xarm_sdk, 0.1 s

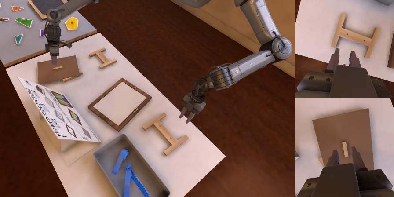R 566 -564 96, 25 -18 -95, -57 -82 0, 38. L 477 329 147, 36 -6 -93, -15 -99 0, 30. Base. Camera 1004 425 960, -51 -31 -80, -57 82 4
right.set_servo_cartesian([565.7, -564.1, 95.9, 179.9, -17.8, -34.6])
right.set_gripper_position(344)
left.set_servo_cartesian([476.8, 329.3, 147.1, 179.9, -21.6, -8.4])
left.set_gripper_position(272)
base.move(0.0, 0.0, 0.0)

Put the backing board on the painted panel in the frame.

right.set_servo_cartesian([565.8, -562.6, 71.9, 179.9, -17.8, -35.1])
left.set_servo_cartesian([476.6, 329.4, 147.0, 179.9, -21.6, -8.3])
base.move(-0.2, 0.1, 0.0)
